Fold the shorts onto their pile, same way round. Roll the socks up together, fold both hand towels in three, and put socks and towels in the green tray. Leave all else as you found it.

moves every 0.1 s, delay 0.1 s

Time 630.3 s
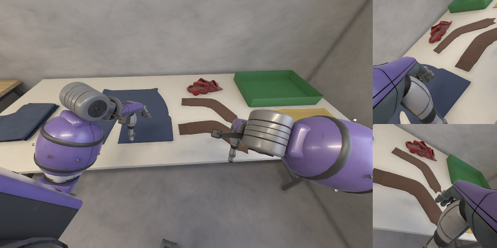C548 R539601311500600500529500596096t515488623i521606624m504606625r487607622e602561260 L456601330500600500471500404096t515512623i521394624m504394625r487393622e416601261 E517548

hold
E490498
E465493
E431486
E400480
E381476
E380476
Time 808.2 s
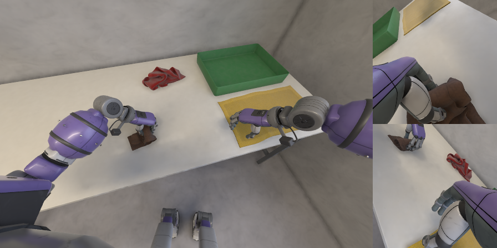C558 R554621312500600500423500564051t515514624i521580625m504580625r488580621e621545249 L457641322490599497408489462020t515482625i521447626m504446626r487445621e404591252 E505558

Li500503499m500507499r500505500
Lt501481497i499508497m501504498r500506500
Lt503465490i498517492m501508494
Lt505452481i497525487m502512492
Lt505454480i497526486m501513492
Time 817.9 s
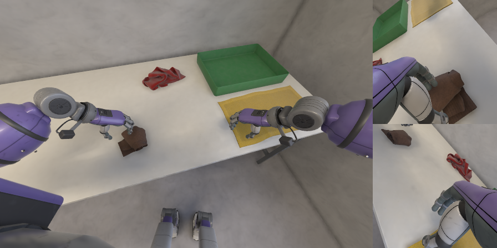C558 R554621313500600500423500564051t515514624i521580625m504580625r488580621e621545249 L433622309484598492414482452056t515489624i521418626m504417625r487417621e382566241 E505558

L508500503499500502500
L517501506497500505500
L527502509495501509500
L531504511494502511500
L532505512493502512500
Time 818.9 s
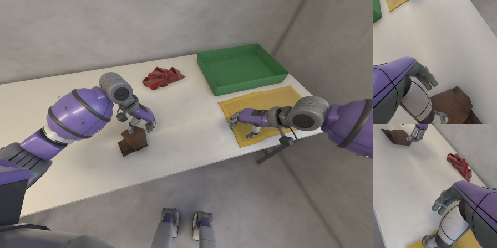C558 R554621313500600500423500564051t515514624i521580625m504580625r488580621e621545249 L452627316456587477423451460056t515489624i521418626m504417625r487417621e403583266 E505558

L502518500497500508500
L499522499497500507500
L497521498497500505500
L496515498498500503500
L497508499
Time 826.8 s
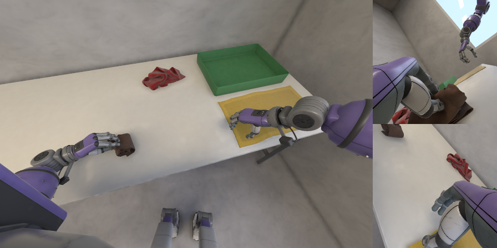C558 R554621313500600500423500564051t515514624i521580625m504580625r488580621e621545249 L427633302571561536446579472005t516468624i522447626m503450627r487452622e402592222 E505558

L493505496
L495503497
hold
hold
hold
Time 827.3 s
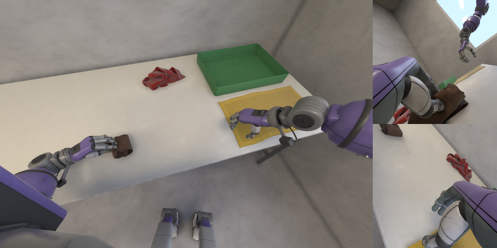C558 R554621313500600500423500564051t515514624i521580625m504580625r488580621e621545249 L424635301571560536446580473005t516468624i522447626m503450627r487452622e402592223 E505558

hold
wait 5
L499500500498500505500e492493495
L498500499496500509500t504464483i497522489m502510493r500496500
L497500498494500511500t501488496i499500499m501491498r499483501
L497500499494500511500t499512500i499481500m500474499r499473501
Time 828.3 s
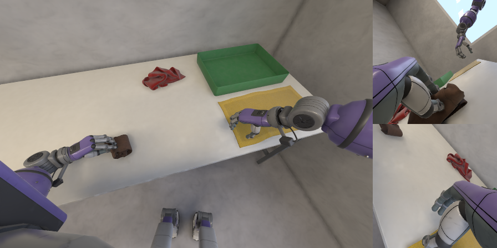C558 R554621312500600500423500564051t515514624i521580625m504580625r488580621e621545249 L423635300564569533438572469006t516467624i522445627m503447627r487447623e399588220 E505558

L497499499495500511500t499520500i499477499m501474498r500472500
L498499499495500511500t500524500i499478498m502478498r501483498
L498500499494500511500t500515500i500484498m501490499r501491498
L497500498494500511500t500504500i500494499m500497500
L497500498495500511500i500499500
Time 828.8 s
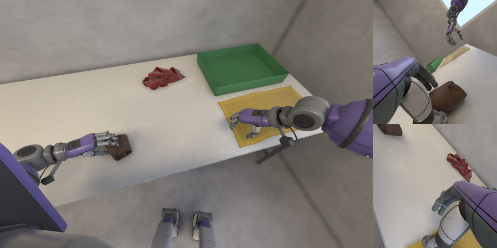C558 R554621312500600500423500564051t515514624i521580625m504580625r488580621e621545249 L421636299548584525425554462056t515489624i521418625m504419625r487419621e393581216 E505558

L497500499495500511500t500497500
L497500499495500511500
L497500498494500511500e486480501
L497500498494500511500
L497500499495500510500
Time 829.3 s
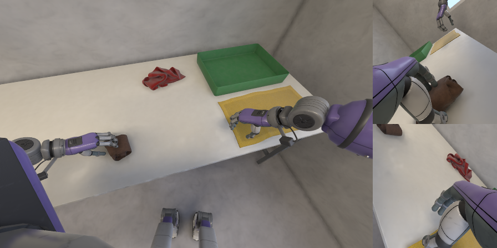C558 R554621312500600500423500564051t515514624i521580625m504580625r488580621e621545248 L419636298530594515416534457052t515487624i521419625m504419625r487419621e386572216 E505558

L498500500497500507500
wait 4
L500500500
hold
hold
hold
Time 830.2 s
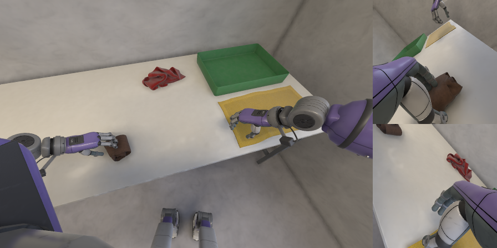C558 R554621312500600500423500564051t515514624i521580625m504580625r488580621e621545248 L418636298524596513414527456052t515487624i521419625m504419625r487419621e385569217 E505558

L499497500499500502500
L499492500497500505500
L500486500495500509500
L501482500494500512500
L503480501494500513500
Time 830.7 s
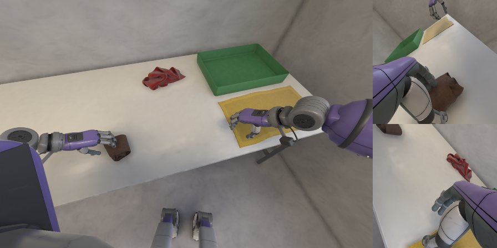C558 R554621312500600500423500564051t515514624i521580625m504580625r488580621e621545248 L417631298512599507412514455052t515487624i521419625m504419625r487419621e380560219 E505558

L504480501493500512500
L506479503493500513500
L508481504494500512500
L508484504495500510500
L506489503497499507500e497486515
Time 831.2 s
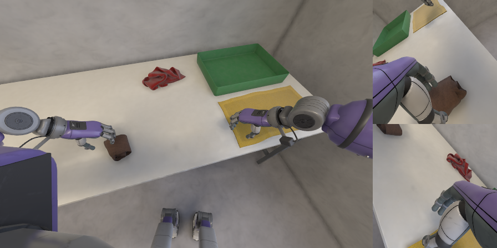C558 R554621312500600500423500564051t515514624i521580625m504580625r488580621e621545248 L420621299490599495411489455052t515487624i521419625m504419625r487419621e375547228 E505558

L503494502
L501498500499500501500
hold
hold
hold
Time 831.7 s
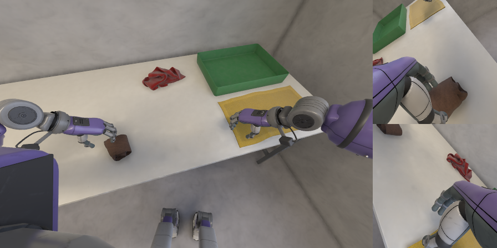C558 R554621313500600500423500564051t515514624i521580625m504580625r488580621e621545249 L421620299487599494412486455052t515487624i521419625m504419625r487419621e375545231 E505558

hold
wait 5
Le502510497
Le503517492
Le504519492
Le505519493
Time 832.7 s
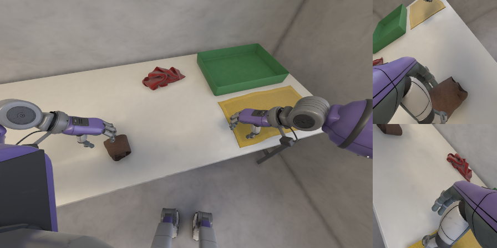C558 R554621312500600500423500564051t515514624i521580625m504580625r488580621e621545248 L421619299487599494412486455052t515487624i521419625m504419625r487419621e375548229 E505558

R499499502t500505500i500495500m500495500r500495500 L501499503500500499500t500495500i500505500m500505500r500505500e504515497
R496496508t500510500i500490500m500490500r500490500 L504496509501500497500t500489500i500511500m500510500r500511500e502507505
R493491515501500501500i500496500m500498500r500495500 L507492517502500496500t500489500i500512500m500512500r500512500
R490488520t500499500m500499500r500499500 L511489524503500494500t500490500i500511500m500511500r500511500
R488485524501499502500t500501500i500497500m500497500r500498500 L514486529504500492500t500494499i500504499m500502499r500505500
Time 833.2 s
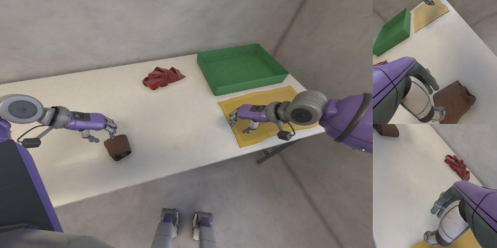C558 R551618318499600501423499564037t515522624i521574625m504575625r488573622e620546253 L424616306493600496411492454029t515476624i521432625m504431625r487431621e376552233 E505558

R487483527502499502500t501507499i500495500m500497500 L515484533505500491500t500502500i500501500m500501500r500501500
R486482528502499502500t502525494i500486497m500493498 L515483535505500491500t500498500i500501500m500502500r500501500
R485482529502500502500t500502500i500498500m500498500 L515483536505500491500t501490498i500507499m500504500
R486483529502500502500t500505499i500496499m500497499r500499500 L516483535505500491500t500500501i500501500m500501500
R486483529502499502500t499488503i500505502m500501501 L517483535505500490500t500498500i500501500m500501500
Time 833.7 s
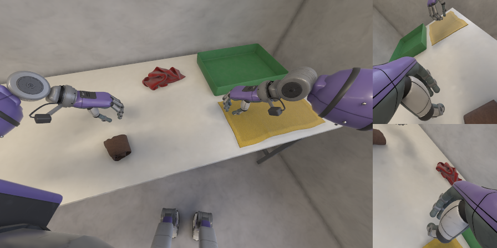C558 R545609331496600504423495563019t516533622i521565624m504569624r488570621e615546261 L431609322508600504411508455019t516469623i521437625m504435625r487434621e377553243 E505558

R485482529502499502500 L517482536505500490500t501489497i500506499m501505499
R485482529501499502500e485495523 L517483536505500491500t500497499i500501500m500501500
R485482530501500502500e484494522 L516483536505500491500t499503501i500498501
R486482529502500502500i500501500e484496521 L516484535505500491500t499508502m500497501
R486482529502500502500e483497519 L516483534505500491500
